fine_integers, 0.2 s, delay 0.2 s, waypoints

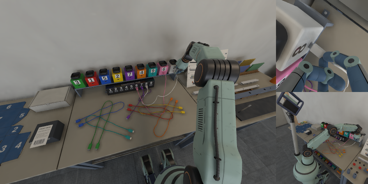R 637 -295 148, 33 2 -94, -94 -7 -33, 15, tips 0 28 102, 6 7 145, -6 6 146. Base. Camera 58 192 644, 64 -16 -75, -24 -97 0
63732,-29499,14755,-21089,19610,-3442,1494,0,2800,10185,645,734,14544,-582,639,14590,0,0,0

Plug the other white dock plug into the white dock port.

65115,-29472,14867,-20998,19653,-3562,462,0,2752,10052,-347,-8,13919,396,-265,13828,41,12,2
